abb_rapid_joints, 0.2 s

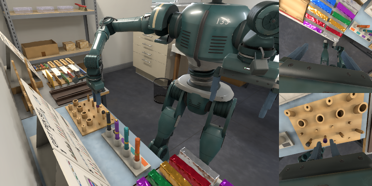R joints 50 81 -74 112 -106 70 -129, 353 -394 859, 1 0 -100, -30 -95 0, 28. L joints 107 54 -91 121 -75 96 -112, 371 200 1101, 0 0 -100, 0 -100 0, 110. Torso joints 439. Base. Camera 837 224 1355, -70 -51 -51, -60 80 2
T_ROB_R: MoveAbsJ [49.9,80.6,-74.5,112.1,-105.6,70.0,-129.2], vmax, fine, tool0;
T_ROB_R: g_MoveTo 27.9;
T_ROB_L: MoveAbsJ [107.3,54.0,-91.0,120.8,-74.6,95.9,-112.4], vmax, fine, tool0;
T_ROB_L: g_MoveTo 110.0;
Set_torso [439.3];
Set_base [0.0,0.0,0.0];

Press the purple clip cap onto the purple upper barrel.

T_ROB_R: MoveAbsJ [48.8,79.4,-75.2,110.8,-106.8,68.5,-129.1], vmax, fine, tool0;
